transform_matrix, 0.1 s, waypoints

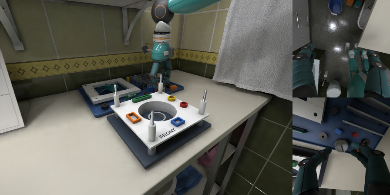R 478 -467 798, 5 -8 -100, 18 -98 8, 49, tips 0 -34 146, 12 32 147, -12 32 147. L 383 269 967, 0 0 -100, 0 -100 0, 126, tips 0 75 145, 12 -74 147, -12 -74 147. Base. Head -46 26. Camera 164 -66 973, 63 -64 -44, -72 -70 0
right matrix: 0.983 0.180 0.047 0.478 0.183 -0.980 -0.075 -0.467 0.032 0.082 -0.996 0.798; gripper: 0.049; thumb: 0.000 -0.034 0.146; index: 0.012 0.032 0.147; middle: -0.012 0.032 0.147
left matrix: 1.000 0.001 -0.001 0.383 0.001 -1.000 -0.003 0.269 -0.001 0.003 -1.000 0.967; gripper: 0.126; thumb: 0.000 0.075 0.145; index: 0.012 -0.074 0.147; middle: -0.012 -0.074 0.147
base: 0.000 0.000 0.000
head: -0.798 0.451

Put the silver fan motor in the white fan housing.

right matrix: 0.990 0.140 0.006 0.476 0.140 -0.987 -0.076 -0.469 -0.004 0.076 -0.997 0.796; index: 0.012 0.033 0.147; middle: -0.012 0.033 0.147
left matrix: 1.000 0.001 0.000 0.382 0.001 -1.000 0.000 0.269 0.000 0.000 -1.000 0.968
head: -0.794 0.451
